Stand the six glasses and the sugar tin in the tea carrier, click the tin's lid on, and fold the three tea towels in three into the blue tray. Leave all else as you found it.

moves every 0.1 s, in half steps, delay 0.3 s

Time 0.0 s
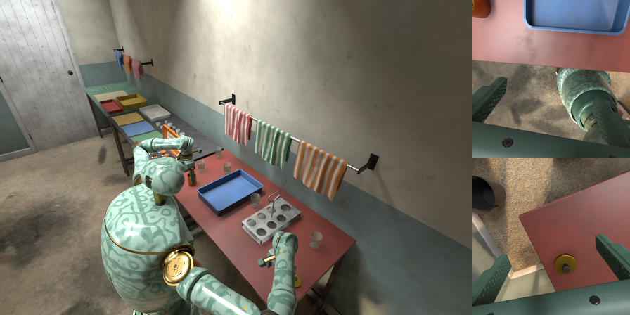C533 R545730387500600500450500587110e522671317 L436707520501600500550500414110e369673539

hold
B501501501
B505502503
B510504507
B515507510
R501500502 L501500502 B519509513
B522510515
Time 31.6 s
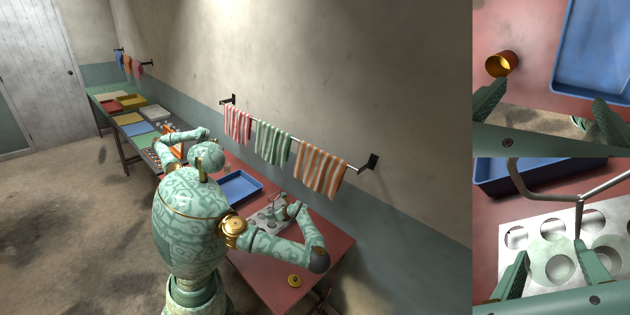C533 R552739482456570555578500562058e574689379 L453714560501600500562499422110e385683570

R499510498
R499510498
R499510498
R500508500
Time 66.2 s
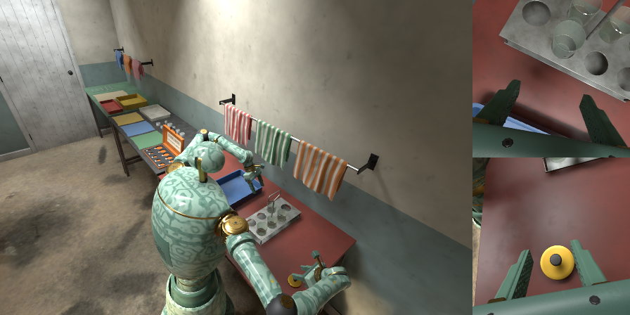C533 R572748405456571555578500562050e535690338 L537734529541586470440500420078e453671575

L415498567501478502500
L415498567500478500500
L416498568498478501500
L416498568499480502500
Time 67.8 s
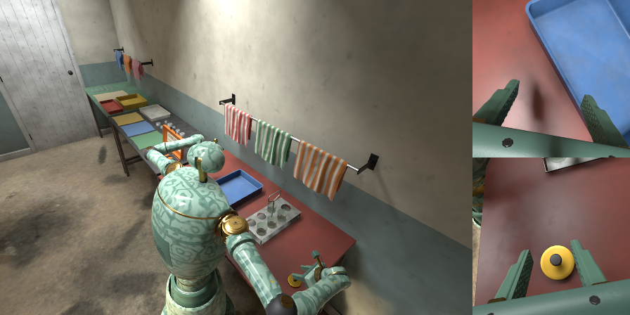C533 R572748405456571555578500562050e535690338 L467731587551586500500500400081e374696561

L421520557501486502500
L423520556501486502500
L426520553501486502500
L432518547500488500500e491514484
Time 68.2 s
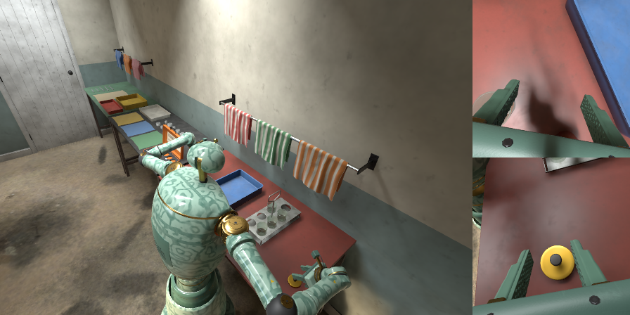C533 R572748405456571555578500562050e535690338 L450734600550586506511500401081e367701554

L441516540500490500500e494516487
L458512529501492502500e498510494
L474508518501494502500
L488504508
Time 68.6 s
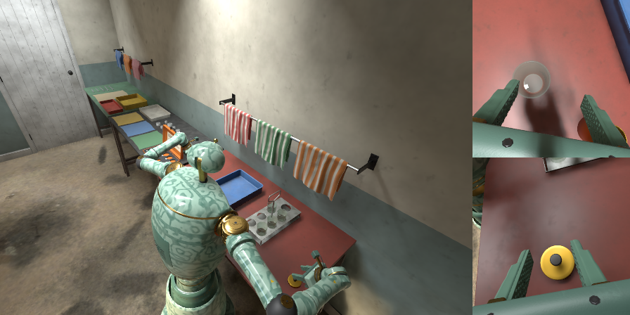C533 R572748405456571555578500562050e535690338 L435738611550586510520500402081e364704549

hold
L498500501
hold
L500500500500500500497
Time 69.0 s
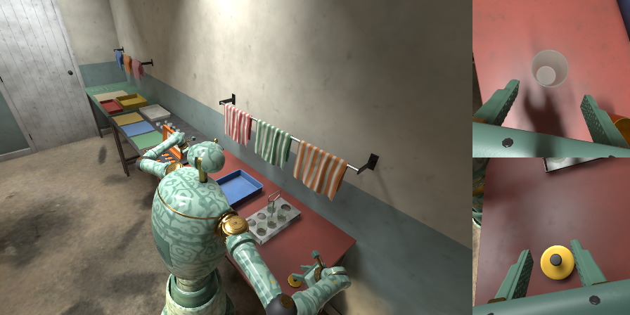C533 R572748405456571555578500562050e535690338 L430739614549586512523500403081e364706548

L504504501
L509508504
L517516508
L524526512
L531532512
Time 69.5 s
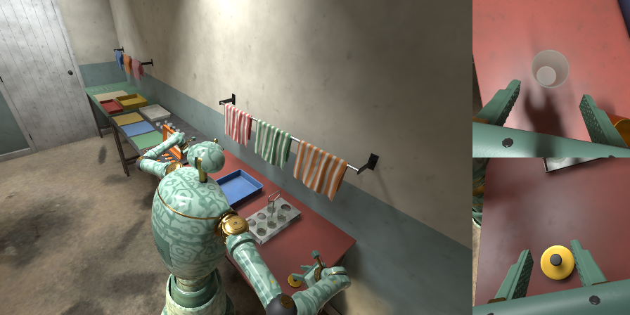C533 R572748405456571555578500562050e535690338 L431740615549587512524500403078e364706549

L533534511
L529530508
L523524506
L516514504
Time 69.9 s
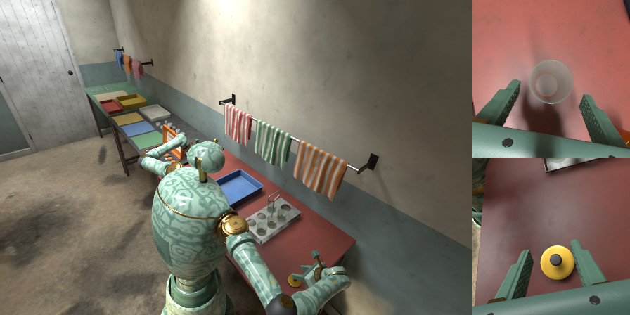C533 R572748405456571555578500562050e535690338 L436746617549587511523500403078e366704552

L509508504
L504504501
hold
hold
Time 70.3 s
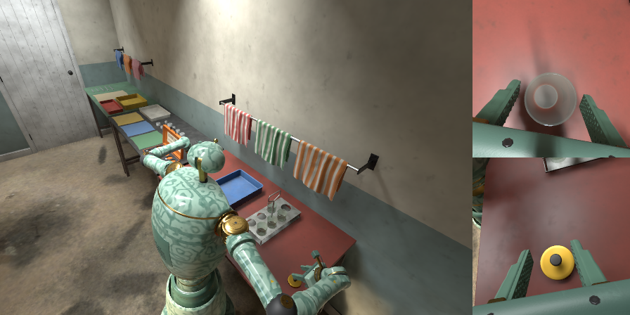C533 R572748405456571555578500562050e535690338 L441750618549587512524500403078e368702555

hold
L500498500500500500496
hold
L500500500500500500496
L498500499500500500496
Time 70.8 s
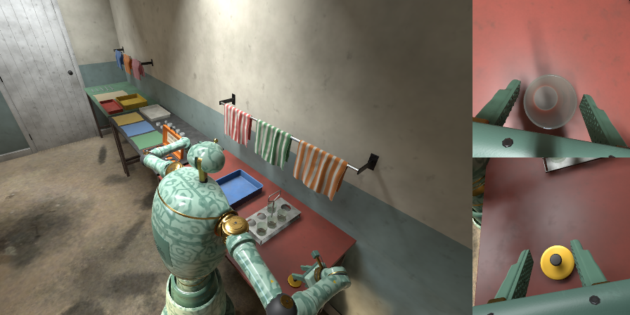C533 R572748405456571555578500562050e535690338 L441751618549587512524500403078e369702555

L498500499500500500496
L500498500500500500496
L500498500500500500496
L500498500500500500496e502510499
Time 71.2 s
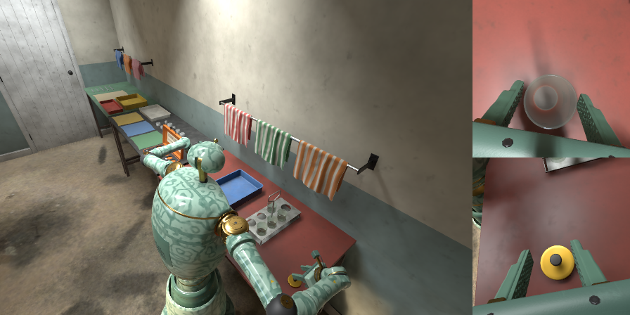C533 R572748405456571555578500562050e535690338 L441751618549587512524500403068e369702555

L500500500500500500496e502508499
L500500500500500500496
L499500498500500500496
L499500498500500500496
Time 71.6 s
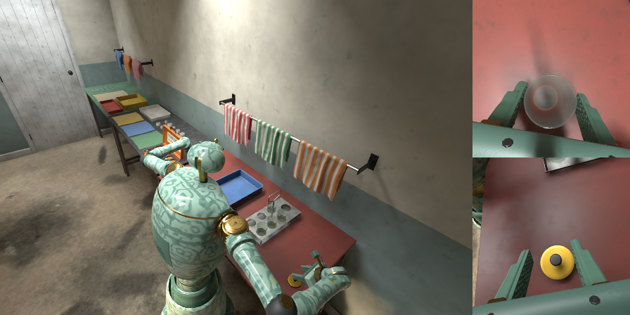C533 R572748405456571555578500562050e535690338 L441751618549587512524500403060e369703555

hold
L500500500500500500496
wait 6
L502494499
L502484499
L504470499
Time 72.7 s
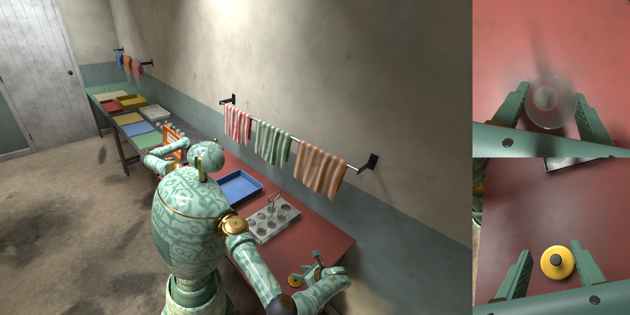C533 R572748405456571555578500562050e535690338 L441751618549587512524500403057e369703555

L507458496
L512446492500502500500
L517442487500504500500
L529446473500508500500
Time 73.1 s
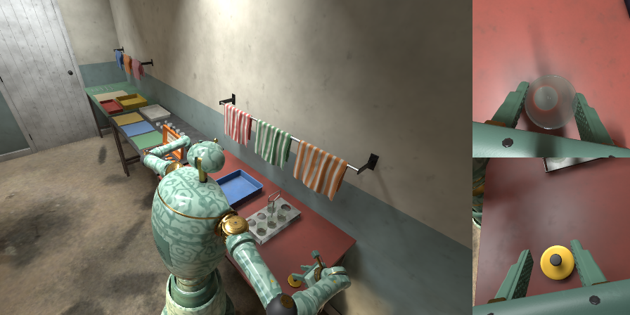C533 R572748405456571555578500562050e535690338 L442747618549587512524500403057e369702556

L540454459500512500500e507494508
L552464443500518500500e507496508
L561472430500522500500e510492512
L565476425500524500500e513488515
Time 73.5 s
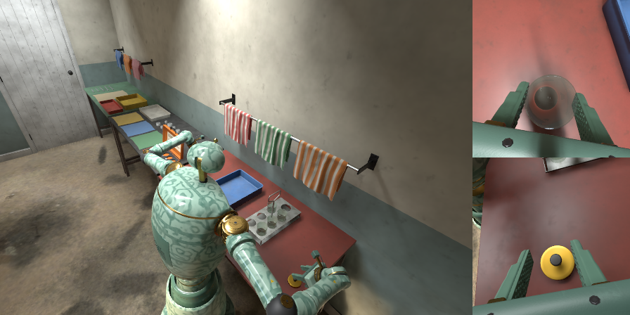C533 R572748405456571555578500562050e535690338 L447736614549587510520500402057e369700557

L567476422499526498500
L566480420498526499500
L566484420498524499500
L566486420499524498500
